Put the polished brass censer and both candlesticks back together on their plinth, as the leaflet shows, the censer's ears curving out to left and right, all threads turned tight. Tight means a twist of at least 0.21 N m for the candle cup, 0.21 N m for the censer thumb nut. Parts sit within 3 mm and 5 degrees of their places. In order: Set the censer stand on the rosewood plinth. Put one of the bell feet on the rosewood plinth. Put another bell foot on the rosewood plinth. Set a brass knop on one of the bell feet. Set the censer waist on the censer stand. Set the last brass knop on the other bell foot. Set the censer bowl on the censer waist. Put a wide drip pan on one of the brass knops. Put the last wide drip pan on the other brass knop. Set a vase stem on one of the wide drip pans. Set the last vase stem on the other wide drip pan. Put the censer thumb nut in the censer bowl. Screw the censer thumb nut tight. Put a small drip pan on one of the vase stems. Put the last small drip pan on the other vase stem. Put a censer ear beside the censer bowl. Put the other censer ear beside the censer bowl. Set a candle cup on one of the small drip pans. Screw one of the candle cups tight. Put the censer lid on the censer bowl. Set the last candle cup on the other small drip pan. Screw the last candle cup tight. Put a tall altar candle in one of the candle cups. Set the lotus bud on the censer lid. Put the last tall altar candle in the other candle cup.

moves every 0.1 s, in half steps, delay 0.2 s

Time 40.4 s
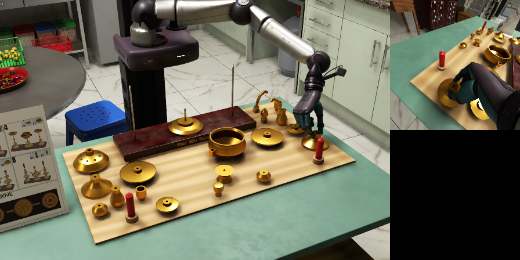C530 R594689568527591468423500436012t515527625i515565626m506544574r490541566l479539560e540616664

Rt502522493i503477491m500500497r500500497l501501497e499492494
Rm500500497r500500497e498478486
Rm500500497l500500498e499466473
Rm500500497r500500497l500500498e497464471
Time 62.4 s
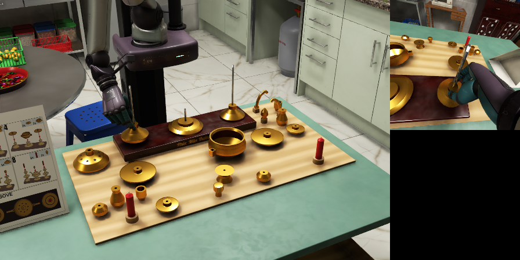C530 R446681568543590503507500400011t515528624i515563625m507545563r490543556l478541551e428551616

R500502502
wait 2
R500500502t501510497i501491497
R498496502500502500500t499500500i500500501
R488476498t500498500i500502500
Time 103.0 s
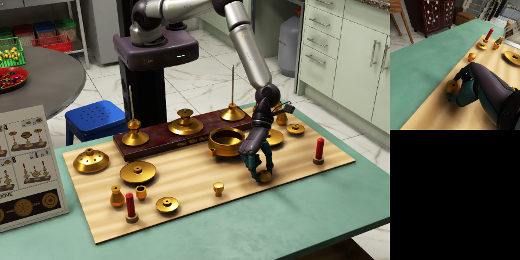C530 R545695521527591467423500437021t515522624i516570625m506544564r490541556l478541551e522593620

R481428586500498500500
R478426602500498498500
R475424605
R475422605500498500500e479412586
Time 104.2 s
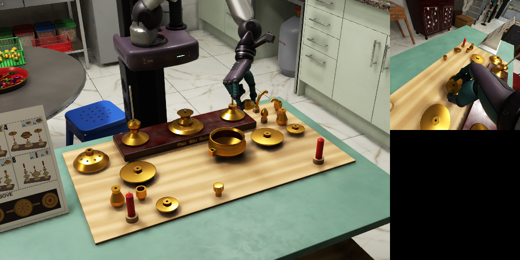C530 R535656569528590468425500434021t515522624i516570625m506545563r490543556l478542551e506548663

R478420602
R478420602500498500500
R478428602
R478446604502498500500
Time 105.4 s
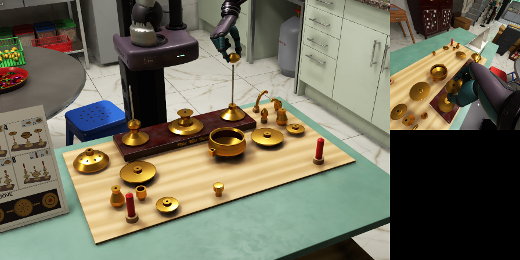C530 R528637606529591469427500432021t515522624i516570625m506545563r490543556l478542551e474533675

R498500500
R498504500
R496508499
R496512501
R496512501
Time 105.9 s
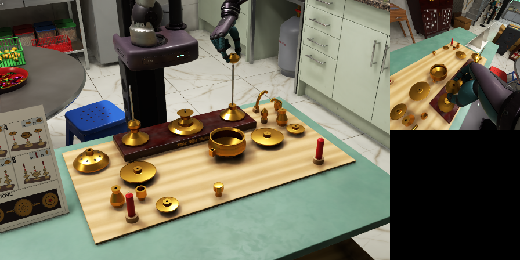C530 R528638606529591469427500432021t515522624i516570625m506545563r490543556l478542551e475533675

R498512500
R498512500
R498512500
R496512501
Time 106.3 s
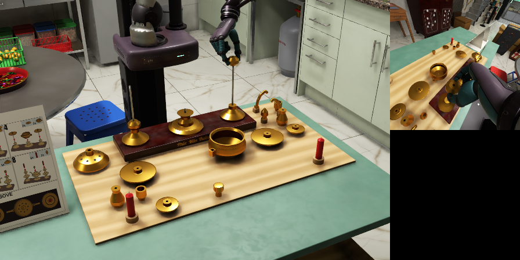C530 R528641606529591469427500432021t515522624i516570625m506545563r490543556l478542551e477534676

R498512502
R498510502
R498506502
hold
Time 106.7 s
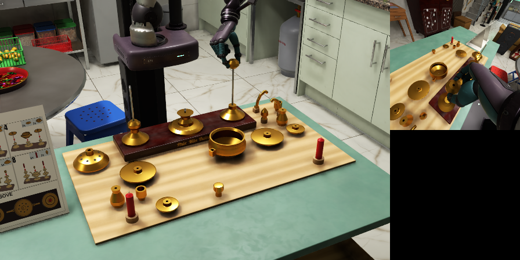C530 R528643606529591469427500432021t515522624i516570625m506545563r490543556l478542551e479534676

R496500499
hold
hold
hold
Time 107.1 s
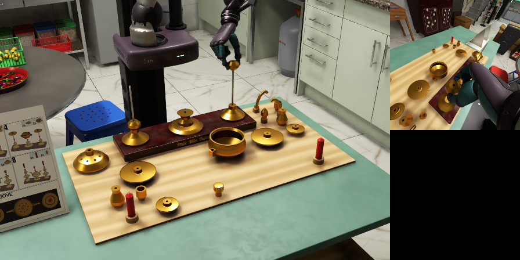C530 R528644606529591469427500432021t515522624i516570625m506545563r490543556l478542551e480535676

R498522502
R498550502
R498578502
R498594502e600554534
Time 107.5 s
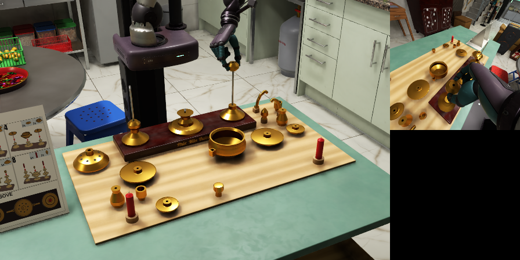C530 R528648606529591469427500432021t515522624i516570625m506545563r490543556l478542551e484536677

R498604502e615574553
R496604501e614592567
R496590501e597590560
R496572499e575580548
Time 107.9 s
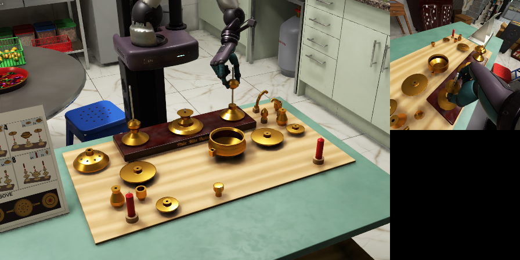C530 R528666606529591469427500432021t515522624i516570625m506545563r490543556l478542551e503548685

R498550500
R498530500
R498514500
hold
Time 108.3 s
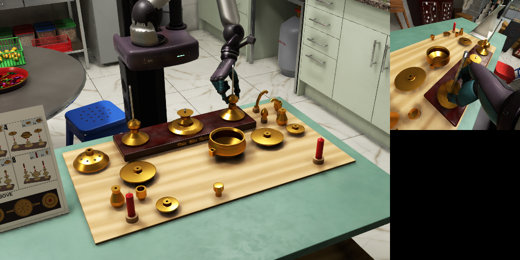C530 R528677606529591469427500432021t515522624i516570625m506545563r490543556l478542551e514560692

hold
R498498502
hold
Rt501510498i501489498
Rt500504499i500496499e502508511
R498496502t500499500i500501500
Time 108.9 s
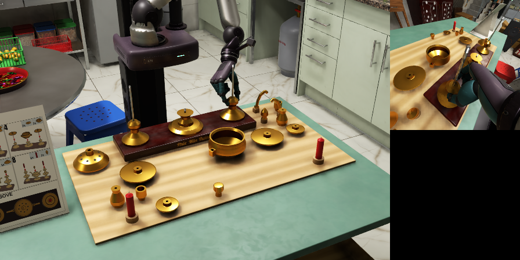C530 R528677606529591469427500432021t515522624i516570625m506545563r490543556l478542551e515560692

R493482507t500497500i500503500
R488468512t500495500i500505500e471478517
R485460514t500492500i500508500m500499505r500498504l500498503e462472518
R486464512t500495500m500498507r500499504l501497505e465472512
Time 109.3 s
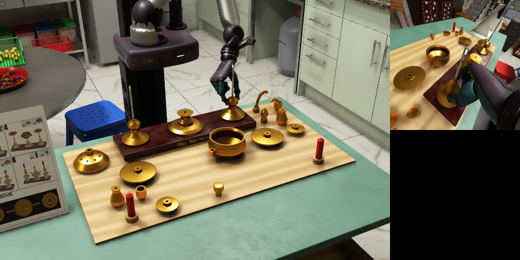C530 R527675607529591469427500432026t515519624i515574625m506545563r490543556l478542551e513559694

R491476506i500504500m500499509r500498507l501498506e477480504
Rm500500506e489492502
Rm500501504r500500504l500500504
Rr500500502l500499502
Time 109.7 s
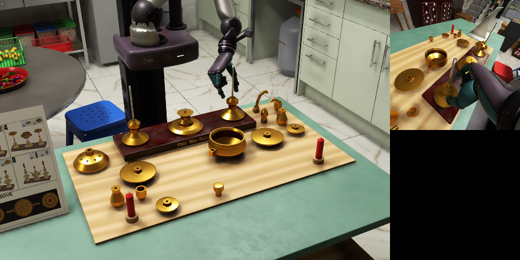C530 R525670609529591469427500432033t515514624i515580625m506543572r490541562l479540556e508555695

Rr500500502l500500502
Rm500500501
Rt500497501i501504501m500500505
Rt500490501i503512501m499502521
Rt500481500i505521500m499523542r500500501
Rt500478498i506520498m500555545
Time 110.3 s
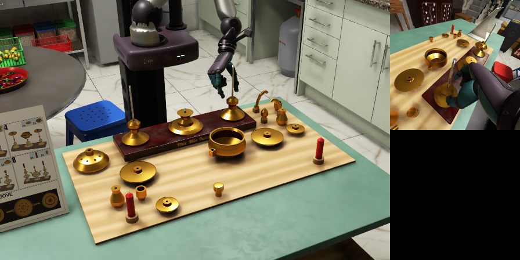C530 R525670609529591469427500432036t515512625i516582626m506544577r490541565l478539559e508555696

Rt500483498i506512498m501554530r500499501
Ri504505499m501538511
Rm501518500
hold
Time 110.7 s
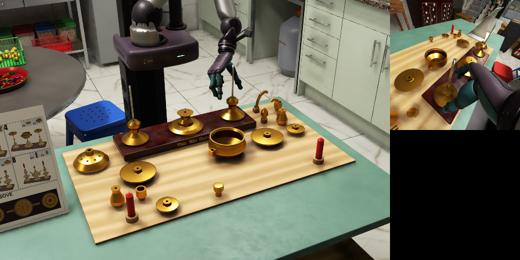C530 R525670609529591469427500432096t515488623i523601626m506598626r490540566l478540559e508555696

R494498501500498500500t500505501i500494500m500495499
R478492498499488504500t500516502i500486501m500489500
R461484493499474508500t500516501i500486500m500488500
R451482487498464512500t500513500i500488500m500488500
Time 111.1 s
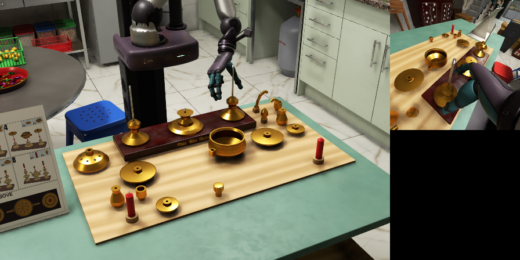C530 R524670609529591470428500431090t515493624i524598625m506598625r490540566l478540559e507555696

R450484483498460514500t500509500i500488500m500488500
R453488479497460516500t500513500i500487500m500488500
R458492472497460516500t500513500i500488500m500488500
R463496467498460514500t500511500i500488500m500488500
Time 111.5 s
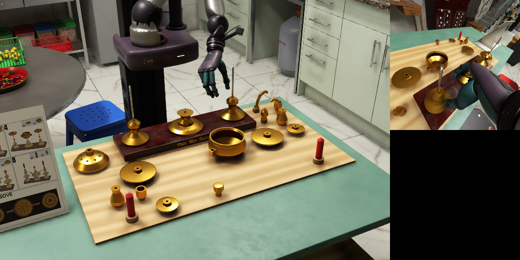C530 R516667606528593475446494416058t515509625i524581625m506584625r490540566l478540559e505556701

R469500460498460514500t500509500i500495500m500488500
R473504455498460514500t500508500i500495500m500495500e580608520
R478506449497460516500t500503500i500497500m500496500e589626502
R483512444497460516500t500499500i500499500m500499500e592634476
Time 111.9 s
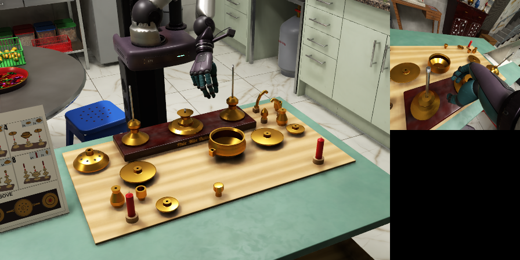C530 R510667599525595481470489405034t515522625i524572625m506570625r490540566l478540559e515569705

R488514441500460514500t500504499i500497500m500496499r500500499e586626448
R491516437500458514500t500501500i500499500m500499500r500501500e576614426
R491516435498458514500t500507499i500497499m500498499r500500499
R493518436498458514500t500501500i501500500m500501500r500500501
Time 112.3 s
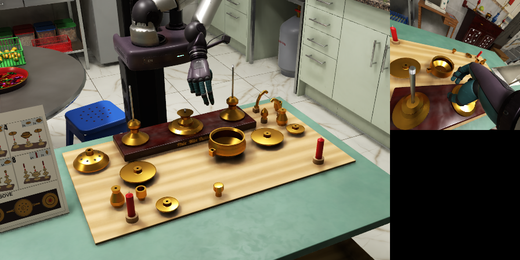C530 R508670589519597486496486401028t515525624i524568625m506568625r490540566l478540559e531591698

R497516438498460514500t500499500i500501500
R503516440498460514500t500498501e527556405
R508512443498460514500t500499500e518550412
R514512446498458514500e512544419
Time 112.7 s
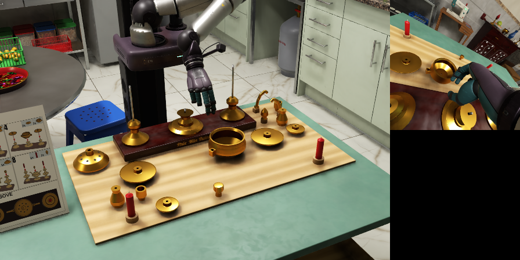C530 R507673579514598488519486403027t515526624i524568625m506568625r490540566l478540559e537601684

R522510447500458514500e507534426
R531508451500460514500e503528440
R537504452498460514500e501522449
R541504454498460514500e500522455
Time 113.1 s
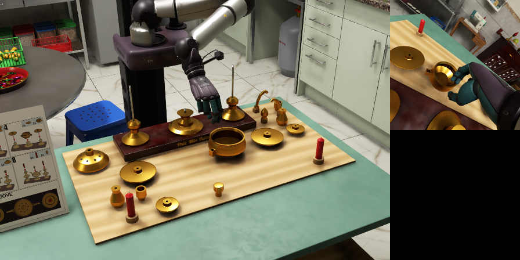C530 R511675568507599491547489413028t515526624i524569625m506568625r490540567l478540559e540610666

R540506456498462512500e499522457
R530516467498470510500
R518526479499482506500
R508522491
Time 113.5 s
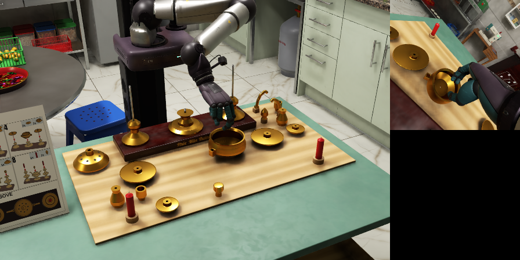C530 R518677560500600490567493426028t515526624i524569625m506568625r490540567l478540559e540614658

hold
hold
R498500502
hold
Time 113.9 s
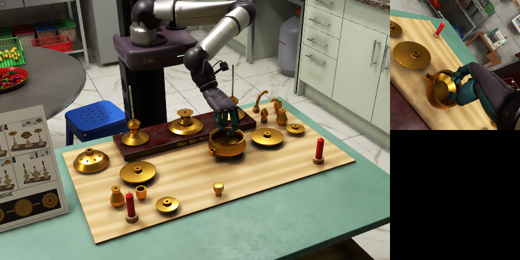C530 R520680559500600490570493428028t515526624i524569625m506568625r490540567l478540559e540616657

R498504502
R496522501
R496544501500498500500
R496558501e497538491
R498556502e498540498
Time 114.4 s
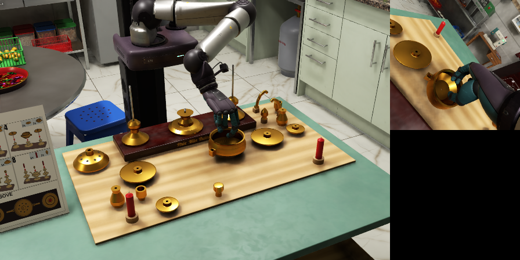C530 R519683559500600490570493429028t515526624i524569625m506568625r490540567l478540559e540618657

R498536502
R498516502
hold
Rt500499500
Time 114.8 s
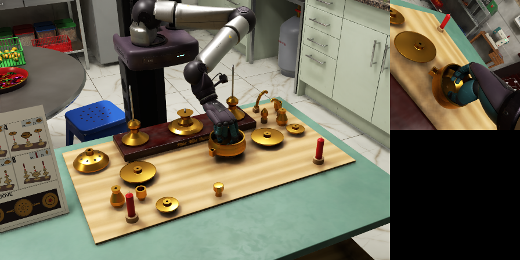C530 R519691559500600490570493429027t515526624i524569625m506568625r490540567l478540559e539623656

hold
Rt500491500i500506500m500506500
Rt500476500i500518500m500518500
Rt501465498i500524500m500524500
R498498502498502498500t501465497m500521501
Rt501462496m500526501
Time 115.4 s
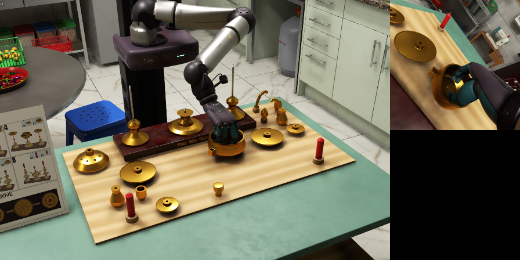C530 R519691559500600490570493429039t515521624i524580626m506572624r490540567l478540559e539623656

Rt501459493i500510499m500530500
R498498502500500500500t501457491i500512498m500534499
Rt502457489i500513498m500538498
Rt503459490i500515498m500542497
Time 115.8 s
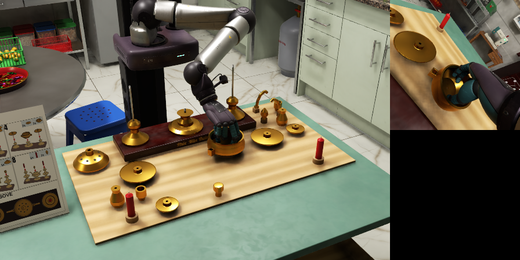C530 R519691559500599490570492429048t515515627i523585626m506572624r490540567l478540559e539623656

Rt504461490i501516497m500546495
R498494500t501465491i501517497m500548494
R496476501t502466492i501517497m500548494
R493452505t504466493i501518497m500548493
R481424515500506500500t505466493i501517496e503456515
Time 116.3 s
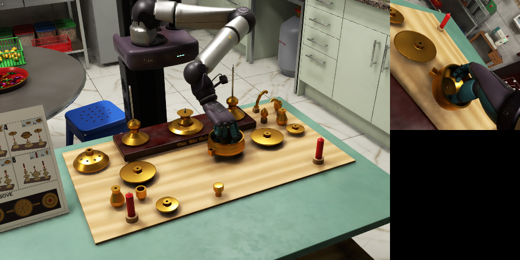C530 R519691559500599490570493429049t515519627i523589626m506576626r490540567l478540559e539622656

R468406529500514500500t504466494
R455400539500518500500t503465494i501514496m499544491e503442541
R445404549500520498500t500464494i501514496e502442547
R433416557500522498500e497452542
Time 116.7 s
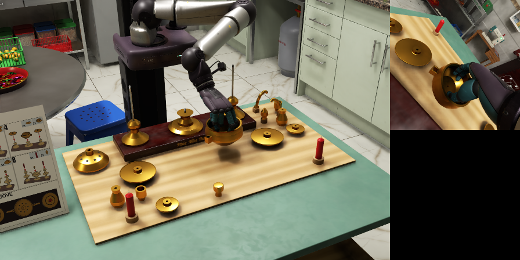C530 R515676563499599490565493424046t517526625i524594626m507580627r490540567l478540559e540613661

R425430566500522500500t501461496m498541491e496454548
R418444571500522500500t500460497e496462546
R413456576500522500500e495470542
R411468576500520500500i501512497e496480532
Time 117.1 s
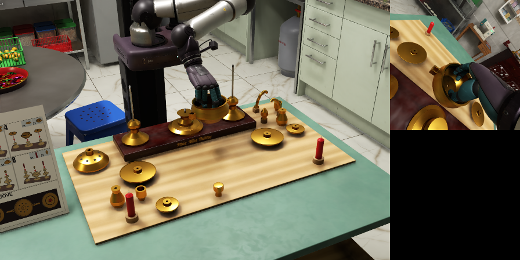C530 R503664574498599490554492416043t517530623i524594625m506581627r490540567l478540559e539605669

R416482573502518500500i501511497e498488522
R438504554502514500500m497541492
R460520533
R481518515500504500500
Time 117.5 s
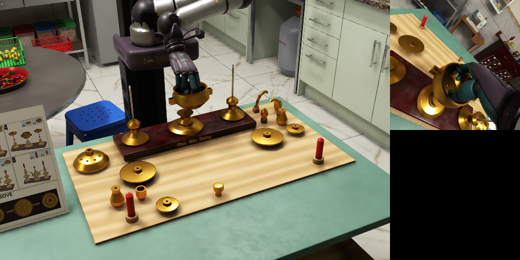C530 R488660587497600490544493410043t516530623i523594625m506581627r490540567l478540559e539603673

R491508506i502510497
hold
hold
Ri502510498
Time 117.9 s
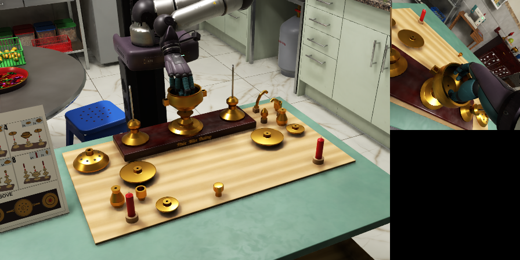C530 R486663589497600491542493410042t516530623i523594625m506581627r490540567l478540559e539604673

hold
hold
hold
Ri503509498
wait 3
Ri503508498
hold
Rm496540492
hold
Ri502508499
hold
Ri502507499
hold
hold
Ri502505498
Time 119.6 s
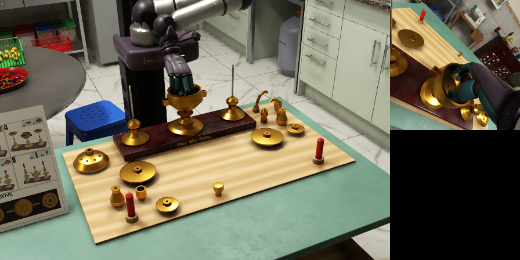C530 R486663589497600491542493410043t516530623i524596626m506581627r490540567l478540559e539604673

Ri502504498
hold
hold
Ri502506499
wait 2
R498498502
R495502503500500500500
R495506503
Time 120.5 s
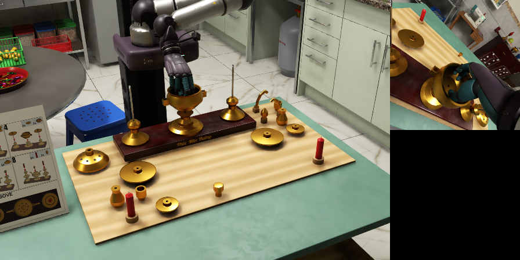C530 R486663589497600491542493410042t516530623i524593625m506581627r490540567l478540559e539604673

R495508503
R498508502500498500500
R498506502
R498506502
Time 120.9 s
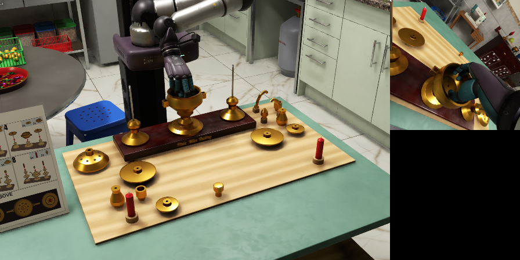C530 R486665589497600491543493410042t516530623i524593625m506581627r490540567l478540559e539605673

R498508502500500500500
R496508501i501505499
R498506502
R498506502
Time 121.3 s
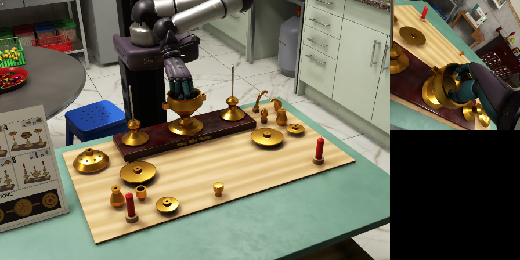C530 R486667589496600491543494410042t516530623i524593625m506581627r490540567l478540559e539606672

R498508502e502512502
R498510502
hold
R498500500m497540492
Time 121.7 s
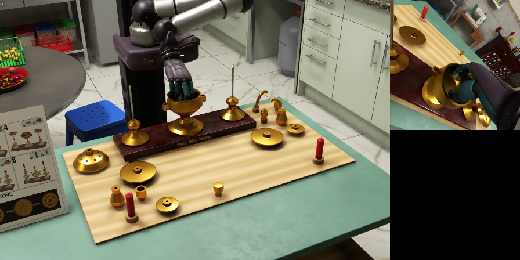C530 R486668589497600491543493410042t515530623i524593625m506581627r490540567l478540559e539607672

hold
Rm498540492
hold
hold
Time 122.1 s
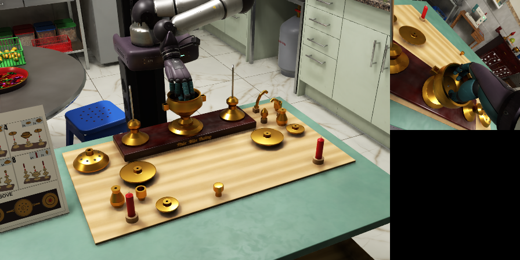C530 R486668589496600491543494410043t515530623i524594626m506581627r490540567l478540559e539607672

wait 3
Ri501505500
Rm498540492
R498498502
R497496504i501503499m499540492
R495494503i501502499
hold
R496496499i500502499
R496496497
R498496498
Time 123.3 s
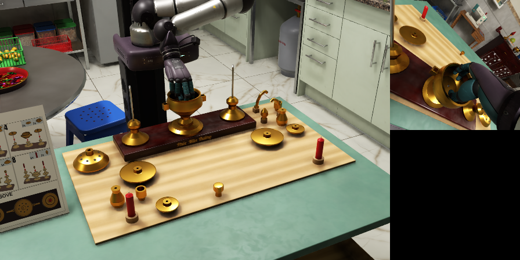C530 R486668589496600491543494410043t515530623i524594626m506581627r490540567l478540559e539607672

R500496498
hold
R500496502
R499496504i500504499
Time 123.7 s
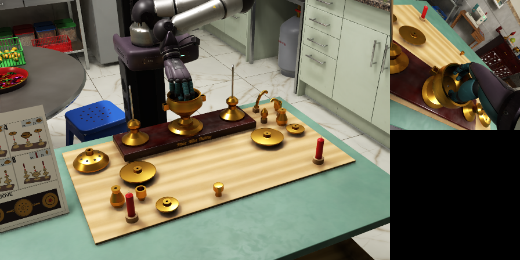C530 R486668589496600491543494410042t515529623i524593625m506581627r490540567l478540559e539606672

hold
R497498504
R496498501
R496500499
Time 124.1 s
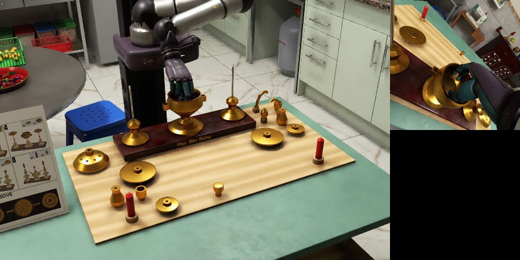C530 R486668589496600491543494410042t515530623i524592625m506581627r490540567l478540559e539606673

R496504499
R496506501
R496506501i499505500
R498504502
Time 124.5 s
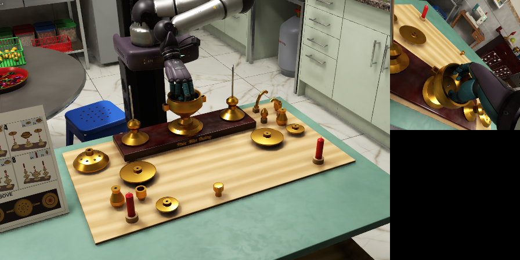C530 R486669589496600491543494410042t515530623i524592625m506581627r490540567l478540559e540607672

R498504502m498540492
Ri500504499
Ri500503499
hold
Ri500503499
hold
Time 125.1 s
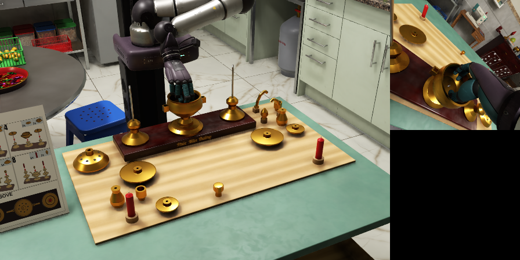C530 R486669589496600491543494410043t515530623i523594626m506581627r490540567l478540559e540607672

hold
Ri501503499
Rt501473500i501496500m500509500
R498504500t500484501i501489500m500498499
R498504498t500486501i500488500m500495499
R498504498t500491500i500488500m500497499
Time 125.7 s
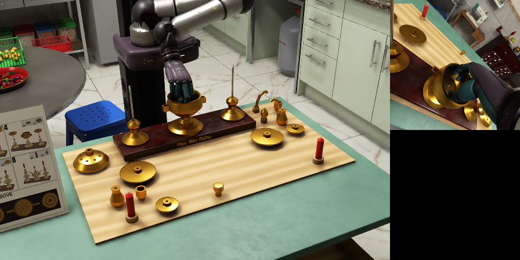C530 R486669589496600491543494410041t515527624i524589625m506577626r490540567l478540559e540607672

R498504498t501493500i500494500
R498504498t501496500i500495500
R501504496t501502500m500499500r500500499
Rt502513498i499493499m500495499r500500497l501500498
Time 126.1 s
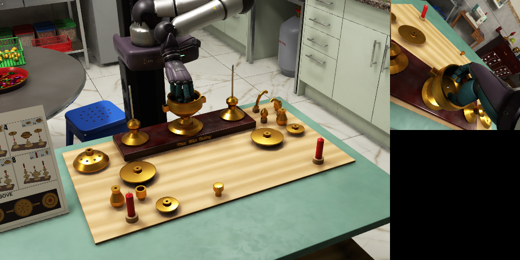C530 R486669588496600491543493410037t514522624i524578625m506572625r490540567l478540559e540607671

Rt502516497i499492499m500494499
Rt500494501i500499500m500505501r500500501l500499501
Rm500509502r500500502l500500502
hold
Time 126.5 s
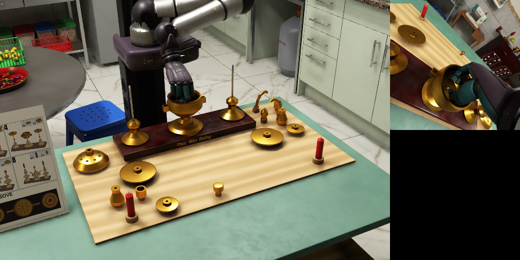C530 R487670588496600491543493410020t516533622i523570625m506567624r490540564l479539558e540607671

Rm500506501
Rt500496500m500506501
Rt500496500m500507501
Rt500495500
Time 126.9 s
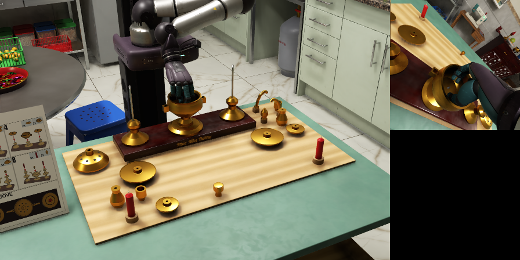C530 R487670588496600491543493410035t515523624i523574625m506571625r490540566l479540560e540607671

Rt500494500m500508500
R498494500500502500500t500493500
R498478500m500509501
R498456502t500492500m500510501
R498438502m500509501e492464513
R496432499t500498500
R496442499t500503500m500497500
